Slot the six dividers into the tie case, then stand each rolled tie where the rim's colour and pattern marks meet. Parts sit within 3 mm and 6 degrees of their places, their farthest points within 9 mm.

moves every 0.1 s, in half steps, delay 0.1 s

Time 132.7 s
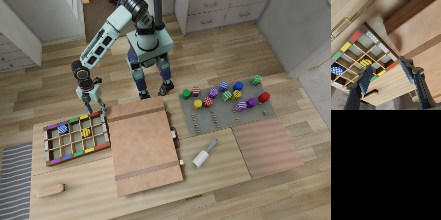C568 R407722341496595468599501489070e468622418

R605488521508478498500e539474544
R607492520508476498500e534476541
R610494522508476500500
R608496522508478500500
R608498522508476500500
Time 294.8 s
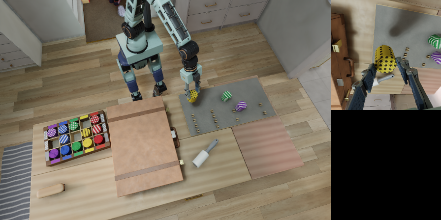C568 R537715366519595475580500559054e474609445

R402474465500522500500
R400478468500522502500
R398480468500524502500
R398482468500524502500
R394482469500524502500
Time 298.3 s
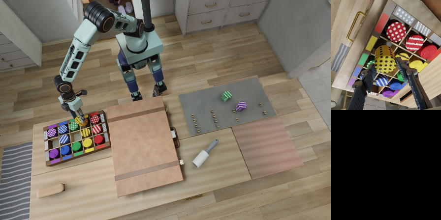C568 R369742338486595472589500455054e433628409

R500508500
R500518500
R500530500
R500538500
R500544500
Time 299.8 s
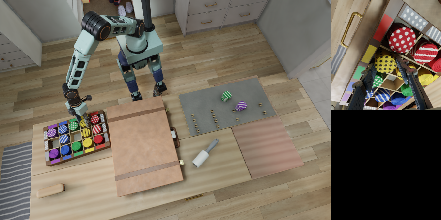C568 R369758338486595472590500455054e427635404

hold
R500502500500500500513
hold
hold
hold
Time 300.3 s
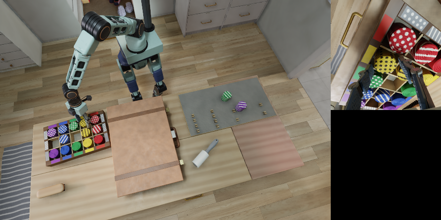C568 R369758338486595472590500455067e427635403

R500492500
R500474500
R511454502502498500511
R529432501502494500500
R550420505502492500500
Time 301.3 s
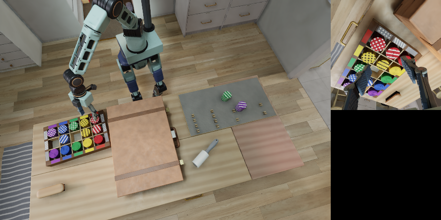C568 R391730339489595471594500465078e443619418

R596450507504488499500
R600458508504486499500
R602466507501486498500
R609472508501484498500
R611478509504484499500
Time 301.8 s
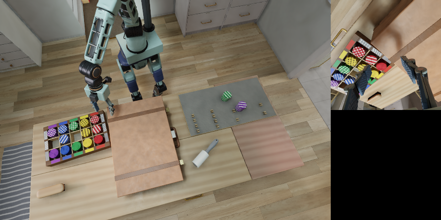C568 R419717341493596472597500477078e453611432

R609486510504484499500
R611492511501482498500
R610498514501480498500
R608500516502480500500
R609504518504480499500
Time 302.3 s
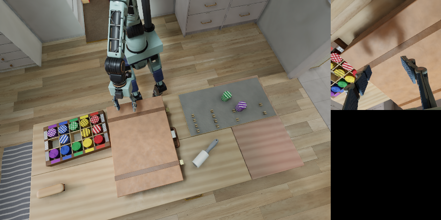C568 R449714344498596473600501494078e458608441

R611506519504480499500
R608510522502480500500
R609512526502478500500
R607512527504478499500
R605514527504478499500
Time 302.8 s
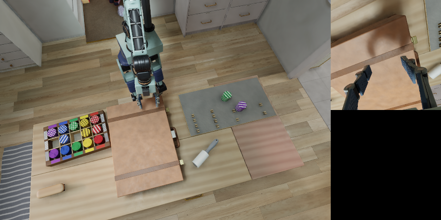C568 R480717350502597475599501514078e463608443

R605518529502478500500
R606518533502478500500
R604518533502480500500e536508496
R602522534502480500500e540510495
R601526536502480500500e537514493
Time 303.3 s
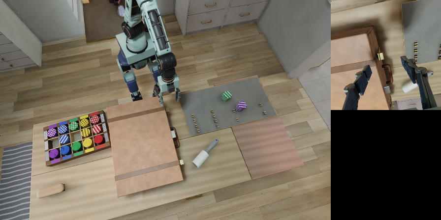C568 R509722358506597479594501533078e471609442

R599526537502480500500e537516491
R599526539502480500500e541516492
R600528541502482500500
R603528538502482500500
R600526534502484500500
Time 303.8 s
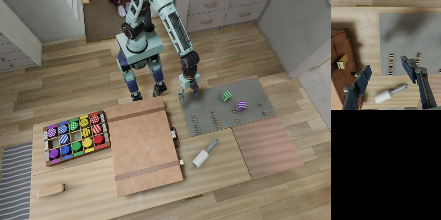C568 R537729368509598482587501550078e483614440

R602526532502484500500
R604526531502484500500
R604524531502486500500
R604524531500488500500
R604524531500488498500
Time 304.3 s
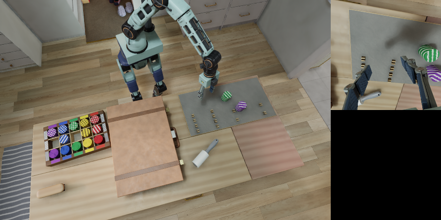C568 R566736376510598485579501562078e498623437

R606526531501488498500
R601526528502490500500
R603530529500490500500
R599532528500490498500
R586532525500490498500
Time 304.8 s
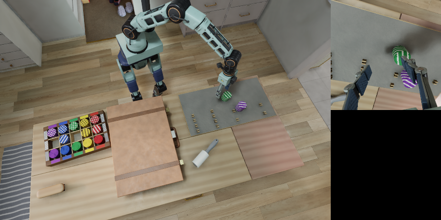C568 R595744385511599487572501570078e516639435

R557532514
R530528507500496498500
R513514501
hold
hold
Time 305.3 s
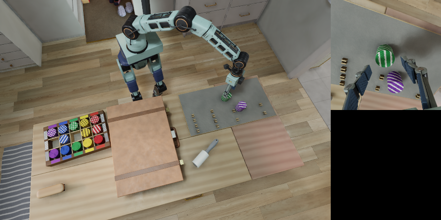C568 R606750388512599488569501573078e524652434

hold
R498512500
R498524500502502500500
R500532498
R501530498
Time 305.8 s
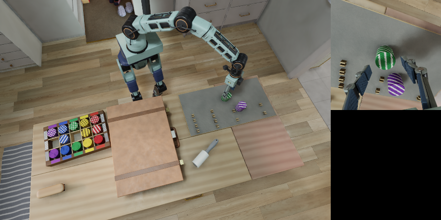C568 R606754388512599489569500572078e524653434

R500524500
R500518502
R500508500
hold
hold
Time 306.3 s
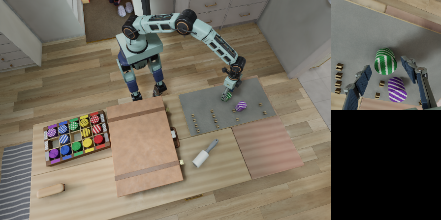C568 R606759387512599489569500572078e526656433

R500500500
R500500500500500500471
hold
R500500500
hold
hold
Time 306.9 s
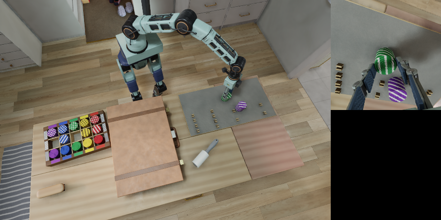C568 R606758387512599489569500572053e526656433

hold
R500496500500500500495
R500478500
R500456500
R500432500
R496420499
R473426492500502500500
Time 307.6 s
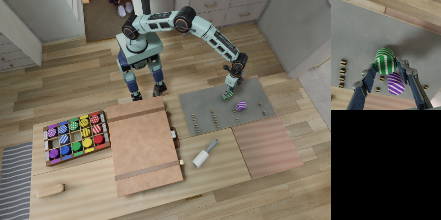C568 R606750387513599488569500572053e524652434

R445442482500506500500
R420454475500508500500
R405462473500508502500
R399466470500510502500
R398466468500512502500
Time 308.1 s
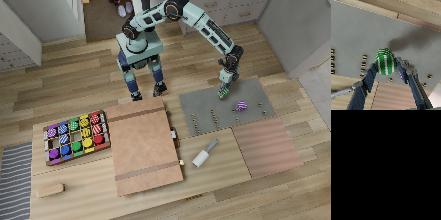C568 R590734383513598487573500569053e511634435

R396468469500512502500e443450511
R396468469500510502500
R398468468500512502500
R398468468500514502500
R398470468500514502500
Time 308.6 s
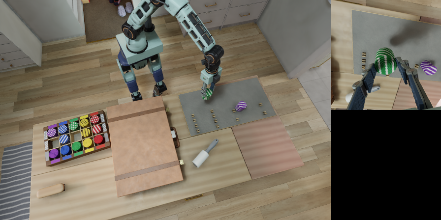C568 R561725374511598486580500560053e494620438

R398468468500514502500
R398468468500514502500
R399470470500516502500
R398472468500518502500
R396474469500518502500
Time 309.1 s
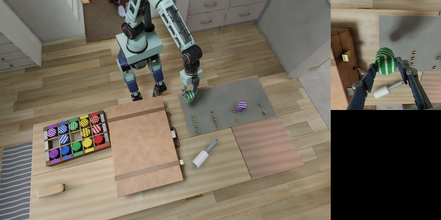C568 R533716366509598485587500548053e479612442

R396478467500518500500
R396482467500518500500
R396484469500520502500
R394488469500520502500
R394492469500520502500
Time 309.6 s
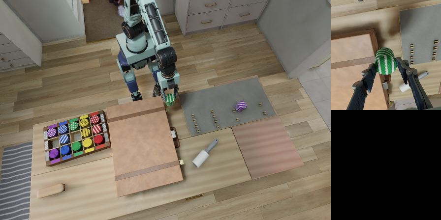C568 R503711358506598484595500532053e468608444

R396492467500520502500
R396494467500520500500
R396496467500520500500
R394498467499522502500
R394498467499520502500
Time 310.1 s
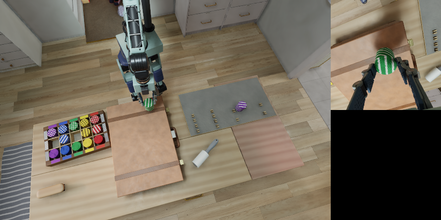C568 R474709349503599483599499513053e462608442

R392498468500520500500
R394498467500520500500
R394498467499520502500
R394498469499518502500
R394500467500518500500e492518455
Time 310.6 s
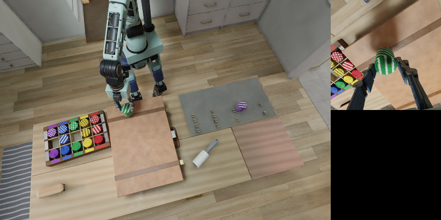C568 R444708340499599483600500494053e459610434

R394504467500518500500
R396510467499516502500
R396514467499514502500
R396520469498514500500
R398528468498514500500
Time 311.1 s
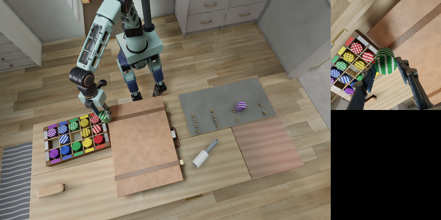C568 R414710332496599484598500478053e453617420

R399534470499514502500
R401540470499512502500
R405546471498512500500
R405550471498512500500
R405554471499510502500
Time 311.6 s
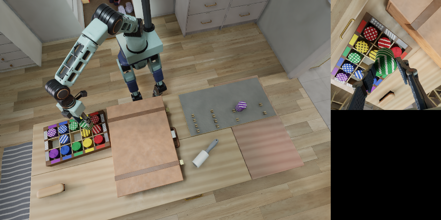C568 R387720324495599484594500466053e440630405

R409558472499510502500
R418560472498510500500
R424562474498508500500
R447554484499506502500
R471542490499504502500
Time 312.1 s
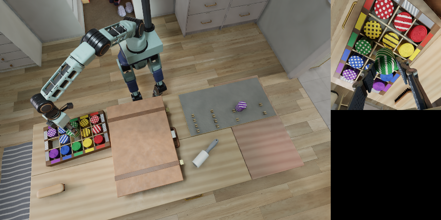C568 R362736317493599485591500458053e422650394

R490520494
R500508498
hold
hold
R500506502
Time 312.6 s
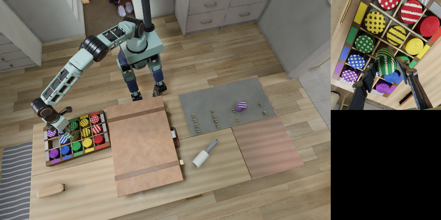C568 R359742316492599485590501456053e420655392

R499514502
R500528502
R500538502
R500546500
R500546500
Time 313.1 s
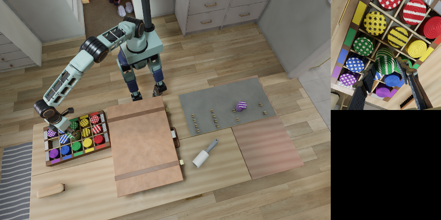C568 R359748316492599485590501456053e419657391

R500542500
R500534500
R500522500
R500514500
hold
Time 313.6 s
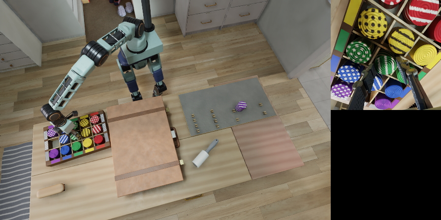C568 R359758316492599485590501456053e419661390

R500504500
hold
hold
R500500500
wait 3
R500500500500500500514
hold
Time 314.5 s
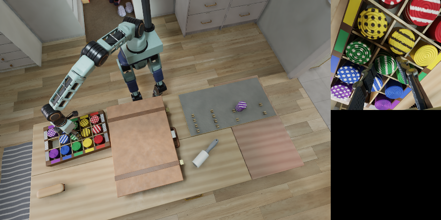C568 R359759316492599485590500456053e419661390

hold
hold
R500494500
R500476500
R509456502500498500511
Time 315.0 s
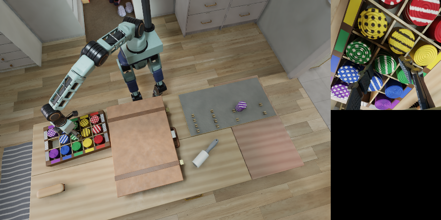C568 R359758316492599485590500456067e419661390

R532440507500496500500
R556434512498494500500
R575432513498490500500
R582438516498490500500
R588442517498490500500
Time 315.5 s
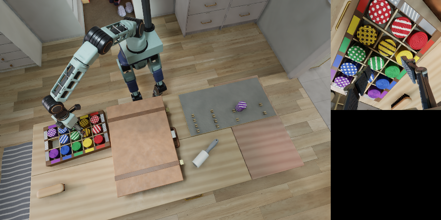C568 R372741319492598482592500462078e427646395

R593444520500488500500
R593448520500488500500
R592452518498488500500
R594456517498486500500
R597460519498486500500
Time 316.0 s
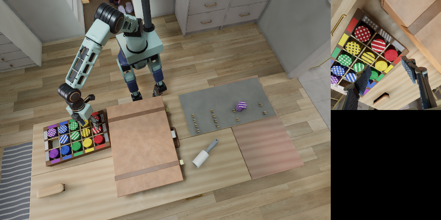C568 R397726323493598479596501472078e443627407

R599468518498486500500
R601474520498486499500
R605480519498484499500
R605488521498482500500
R605494519498482500500
